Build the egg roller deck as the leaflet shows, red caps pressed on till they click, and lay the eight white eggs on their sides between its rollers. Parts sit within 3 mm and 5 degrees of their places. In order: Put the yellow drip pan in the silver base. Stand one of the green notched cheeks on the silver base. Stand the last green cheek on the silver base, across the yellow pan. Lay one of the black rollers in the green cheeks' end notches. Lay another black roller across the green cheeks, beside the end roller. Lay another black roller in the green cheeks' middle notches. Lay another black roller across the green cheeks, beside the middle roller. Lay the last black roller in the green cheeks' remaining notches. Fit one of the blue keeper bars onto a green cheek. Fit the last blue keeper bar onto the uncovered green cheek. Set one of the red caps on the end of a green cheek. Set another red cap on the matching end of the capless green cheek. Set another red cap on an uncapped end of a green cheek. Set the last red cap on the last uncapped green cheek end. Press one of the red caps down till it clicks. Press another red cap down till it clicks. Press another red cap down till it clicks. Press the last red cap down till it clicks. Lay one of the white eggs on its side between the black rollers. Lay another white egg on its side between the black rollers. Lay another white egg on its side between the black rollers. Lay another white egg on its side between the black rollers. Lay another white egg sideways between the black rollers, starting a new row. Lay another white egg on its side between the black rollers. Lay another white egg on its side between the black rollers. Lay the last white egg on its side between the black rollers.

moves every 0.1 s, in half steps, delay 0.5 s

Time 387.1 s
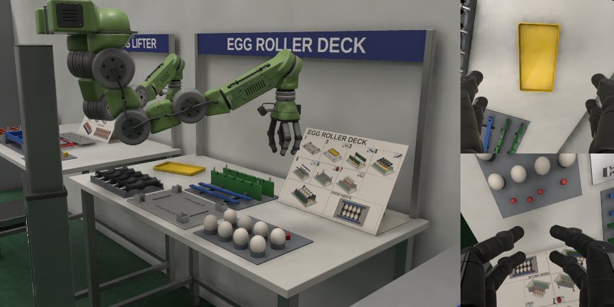C513 R541581608500600500458500591030t518477646i518523647m482523647r482477647e470545597 L440588789500600500551500586126t518574647i518426647m482426647r482574647e404553726

Re504498501 L511574489e501544488
L510588493
L506598493e496554486
L501598496
L499594498
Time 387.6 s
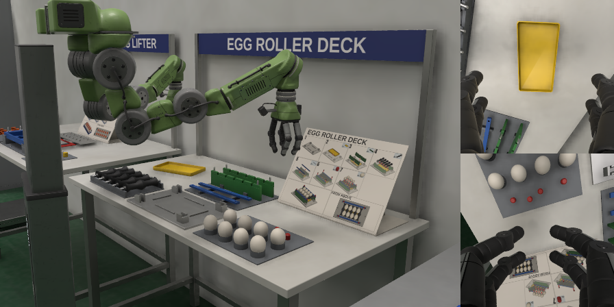C513 R541580608500600500458500591030t518477646i518523647m482523647r482477647e470545597 L441593788500600500551500586126t518574647i518426647m482426647r482574647e404557725

L497588497
L497570497
L497550497
L498526499
hold
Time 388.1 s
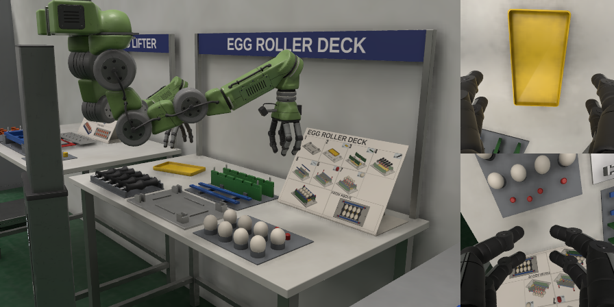C513 R541581608500600500458500591030t518477646i518523647m482523647r482477647e470545597 L443618787499600499551501586126t518574647i518426647m482426647r482574647e404570722

L498498499
hold
L498500499
L498516499501502498500
L501532498
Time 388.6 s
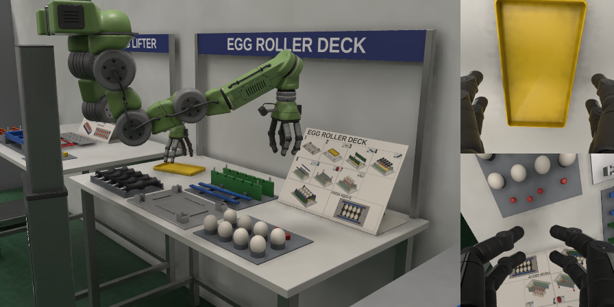C513 R541581608500600500458500591030t518477646i518523647m482523647r482477647e470545597 L443629787500600500551500586126t518574647i518426647m482426647r482574647e403575721

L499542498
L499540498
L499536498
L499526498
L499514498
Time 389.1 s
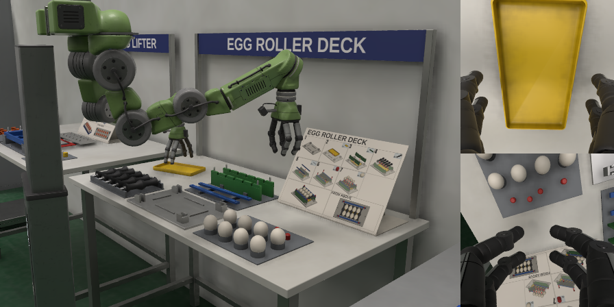C513 R541581608500600500458500591030t518477646i518523647m482523647r482477647e470545597 L443633787500600500552500585126t518574647i518426647m482426647r482574647e403577721

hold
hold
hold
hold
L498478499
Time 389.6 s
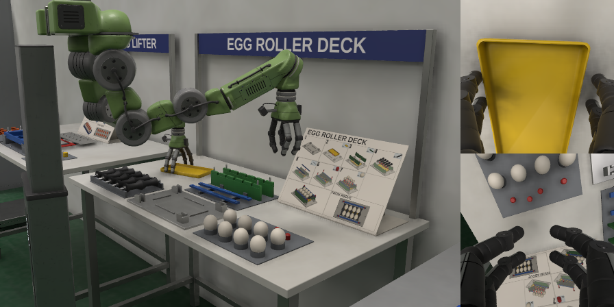C513 R541580608500600500458500591030t518477646i518523647m482523647r482477647e470545597 L443641787500600500552500585126t518574647i518426647m482426647r482574647e402579721

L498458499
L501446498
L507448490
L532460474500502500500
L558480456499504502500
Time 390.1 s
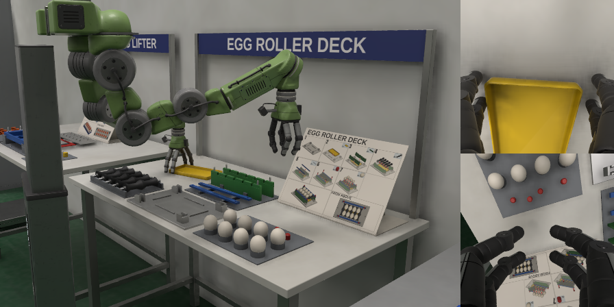C513 R541581608500600500458500591030t518477646i518523647m482523647r482477647e470545597 L443640787500600500552500585126t518574647i518426647m482426647r482574647e402579721

L571494445499506502500
L571500445
L553512459500502500500
L532526474500502500500
L514538487
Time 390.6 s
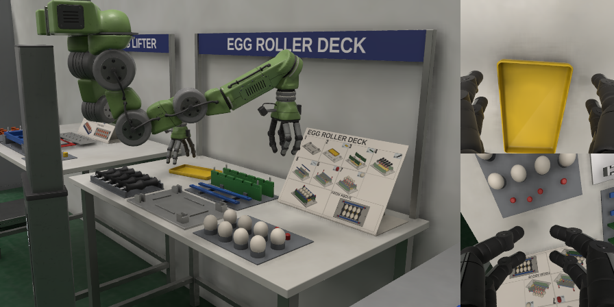C513 R541580608500600500458500591030t518477646i518523647m482523647r482477647e470545597 L450629782500600501553499585126t518574647i518426647m482426647r482574647e405576719

L504542495
L498540499
L498530499
L498516499
hold
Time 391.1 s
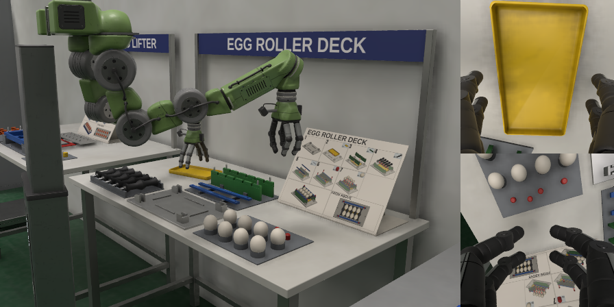C513 R541581608500600500458500591030t518477646i518523647m482523647r482477647e470545597 L462634773499600501556500583126t518574647i518426647m482426647r482574647e410578716

hold
hold
Lt500494500i500506500m500506500r500494500
Lt500489500i500511500m500511500r500489500
Lt500494502i500509503m500509503r500491503
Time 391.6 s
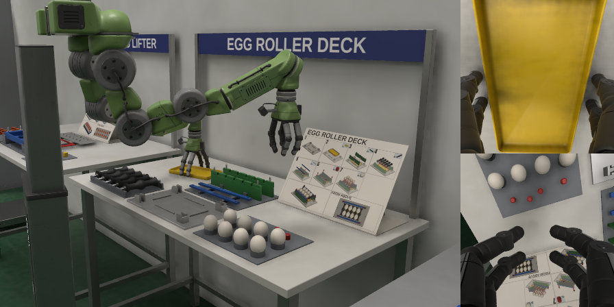C513 R541581608500600500458500591030t518477646i518523647m482523647r482477647e470545597 L462641773500600501556500583126t518574647i518426647m482426647r482574647e410580715

Lt500501500i500500499m500499500r500500499
Lt500495501i500511502m500511502r500489502
L499500498t500484503i500527503m500527503r500474503
Lt500474503i500540502m500541501r500459502
hold
hold
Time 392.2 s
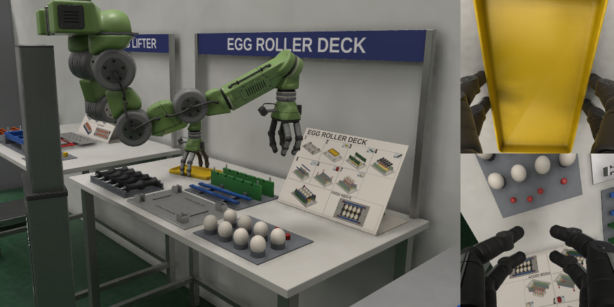C513 R541581608500600500458500591030t518477646i518523647m482523647r482477647e470545597 L462641773500600501555500583118t518567647i518433647m482433647r482567647e410580715

hold
L498486499
L499462498
L497442487
L496434463500504500500
L495436436498506499500i500537502m500537502r500462502
L494440411498506499500
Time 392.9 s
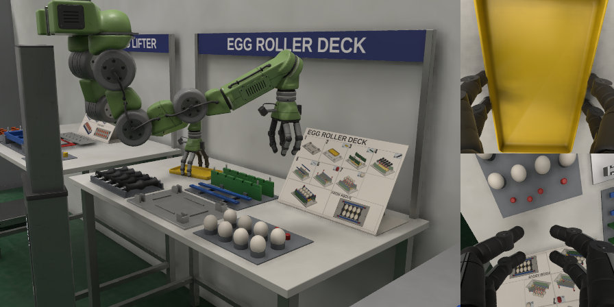C513 R541581608500600500458500591030t518477646i518523647m482523647r482477647e470545597 L462641773500600501555500583114t518566648i518436647m482435648r482565647e410580715

L492450396499508502500
L493460390499510502500
L494470388498510501500
L493480386498508501500
L491488383498508501500e464494444
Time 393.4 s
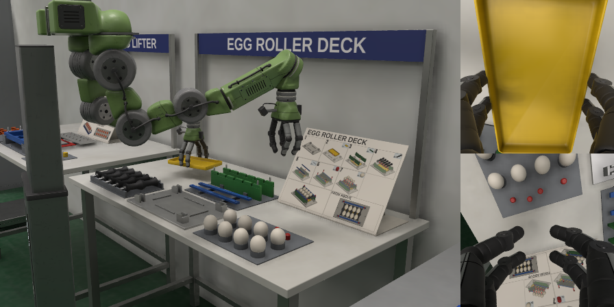C513 R541581608500600500458500591030t518477646i518523647m482523647r482477647e470545597 L461624758501600501558499581114t518565648i518436647m482435648r482565647e407579708

Re502502501 L491496383498508501500e461494447
L492500381498508501500
L490504381498508501500
L492506381498508499500
L491510383498508499500
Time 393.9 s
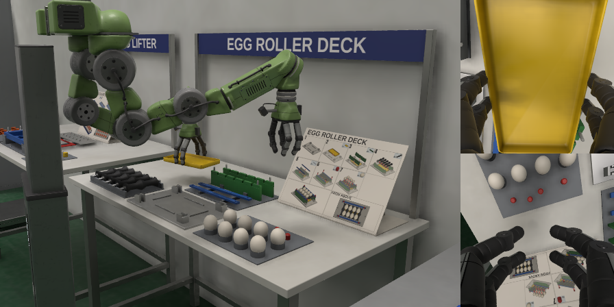C513 R541581608500600500458500591030t518477646i518523647m482523647r482477647e470545597 L460619732500600501564499577114t518565648i518436647m482435648r482565647e397579692

L491512383498508501500t500477503i500536502
L489514383498508501500
L491516383498508499500
L491520385498508499500
L492524390496508499500
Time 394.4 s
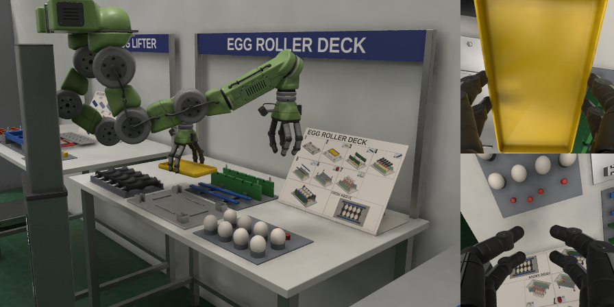C513 R541581608500600500458500591030t518477646i518523647m482523647r482477647e470545597 L458620702500600502569499572114t518565648i518436647m482435648r482565647e387581681

L492532396496508501500
L492538417498506501500
L493542450498504499500
L496532478
L498516493
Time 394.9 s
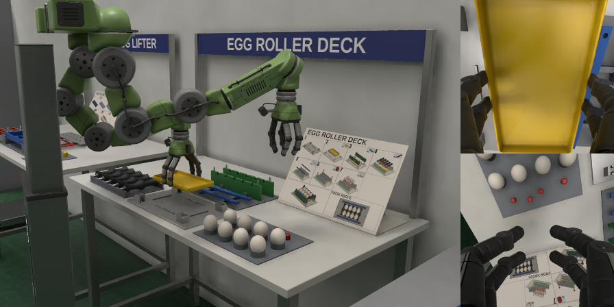C513 R541581608500600500458500591030t518477646i518523647m482523647r482477647e470545597 L456625672500600502574499567114t518566648i518436647m482435648r482565647e382586678

hold
hold
hold
hold
hold
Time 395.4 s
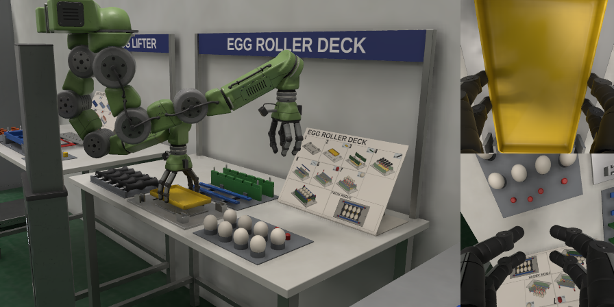C513 R541581608500600500458500591030t518477646i518523647m482523647r482477647e470545597 L455633660500600501576500565114t518566648i518436647m482435648r482565647e382590677

L498500501
hold
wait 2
L496506501
L494514500502500501500
L494520500
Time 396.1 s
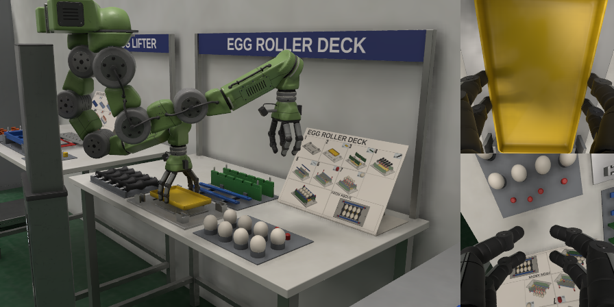C513 R541581608500600500458500591030t518477646i518523647m482523647r482477647e470545597 L455633660500600500576500565114t518566648i518436647m482435648r482565647e382591677

L498520501
L498518501
L498512501
hold
hold
L498502499t500483503i500527503m500528503r500472503
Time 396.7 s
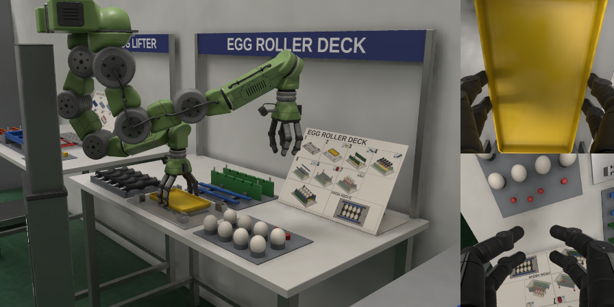C513 R541581608500600500458500591030t518477646i518523647m482523647r482477647e470545597 L454637660499600501576500565114t518566648i518436647m482435648r482565647e382592678

Lt500494501i500509502m500509502r500491502
Lt500501500i500499500m500499500r500501500
Lt500501500i500499500m500499500r500501500
Lt500502500i500498500m500498500r500501500
Lt500502500i500498500m500498500r500502500
Lt500505500i500494500m500495500r500505500
Lt500505500i500493500m500494500r500506500
Li500494500m500494500r500504500
